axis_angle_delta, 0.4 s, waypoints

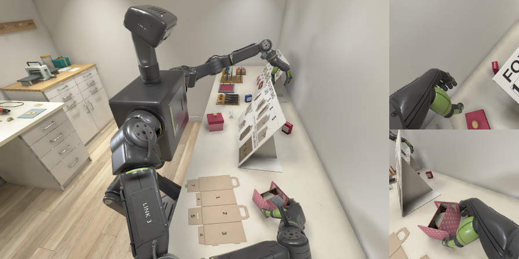R 462 -159 36, -39 61 -69, 85 53 0, 77, tips 15 5 126, 20 96 125, 5 96 126, -12 93 122, -28 94 108. L 555 529 216, 5 -1 -100, -95 31 -6, 46, tips 15 -17 124, 21 -77 125, 4 -78 126, -13 -78 122, -28 -80 109. Base. Camera 297 -545 641, -20 78 -59, 98 20 -7

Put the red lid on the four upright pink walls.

right position: 0.0 0.0 0.0; rotation: 0.87 -0.46 -0.16 0.2; gripper: 6.2; thumb: 0.1 2.0 -0.1; index: 0.0 -0.9 0.1; middle: -0.1 -0.8 0.0; ring: 0.0 0.0 0.0; little: 0.0 0.0 0.0
left position: -3.5 5.1 -8.1; rotation: 0.06 0.38 0.92 5.1; gripper: 4.6; thumb: 0.0 0.0 0.0; index: 0.0 0.0 0.0; middle: 0.0 0.0 0.0; ring: 0.0 0.0 0.0; little: 0.0 0.0 0.0
base: 0.0 0.0 0.0
